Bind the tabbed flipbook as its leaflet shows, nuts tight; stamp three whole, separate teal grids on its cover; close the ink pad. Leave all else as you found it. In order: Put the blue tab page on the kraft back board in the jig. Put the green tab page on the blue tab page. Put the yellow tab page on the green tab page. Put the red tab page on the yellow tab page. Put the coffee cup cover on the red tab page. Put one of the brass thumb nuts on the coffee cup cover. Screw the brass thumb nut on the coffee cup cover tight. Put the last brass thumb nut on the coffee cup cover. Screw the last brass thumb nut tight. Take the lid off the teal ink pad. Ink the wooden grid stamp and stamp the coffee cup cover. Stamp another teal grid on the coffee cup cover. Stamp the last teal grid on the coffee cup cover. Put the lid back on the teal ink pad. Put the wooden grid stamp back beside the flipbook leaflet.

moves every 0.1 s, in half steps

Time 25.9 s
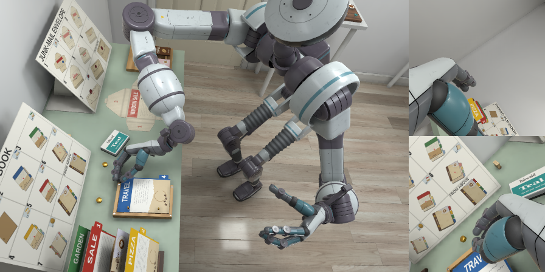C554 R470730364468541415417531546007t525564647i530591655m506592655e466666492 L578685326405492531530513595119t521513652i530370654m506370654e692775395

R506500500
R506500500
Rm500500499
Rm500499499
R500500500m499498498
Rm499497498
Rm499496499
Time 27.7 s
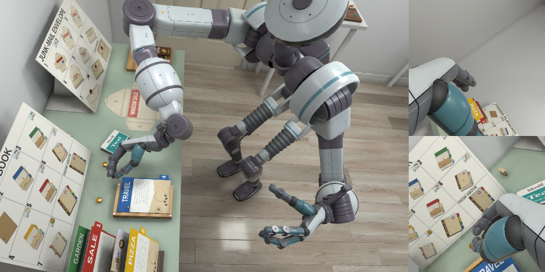C554 R467720362467541415417531547007t525564647i530591655m506592654e466661493 L577685326405492531530513595119t521513652i530370654m506370654e692775395

R476442419e515468445
R469450397e521474426
R468452393
R467452391
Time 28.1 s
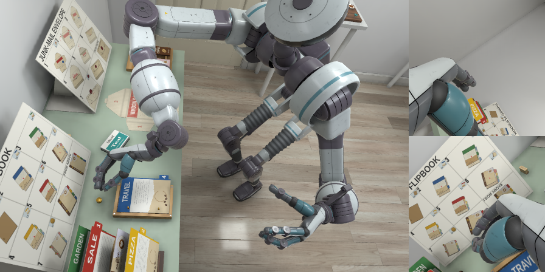C554 R461709343467542415417531547007t525564647i530591655m506592654e470655480 L577685326405492531530513595119t521513652i530370654m506370654e692774395

R469456397
R475464414
R482472437
R490486469
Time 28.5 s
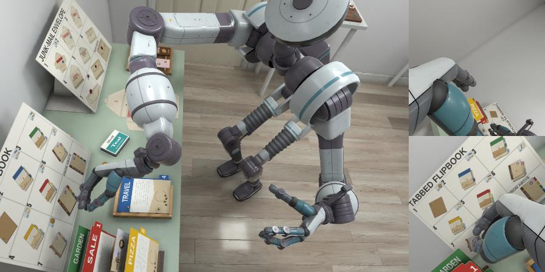C554 R456701326467542415417531547007t525564647i530591655m506592654e475654467 L578685326405492531530513595119t521513652i530370654m506370654e692775395

R496494490
hold
hold
R500502500
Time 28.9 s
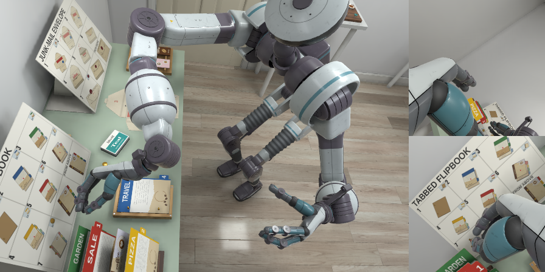C554 R455701324467541415417531547007t525564647i530591655m506592654e476654466 L577685326405492531530513595119t521513652i530370654m506370654e692775396

hold
Rt501505497i500506499m500501500
hold
Ri500505500
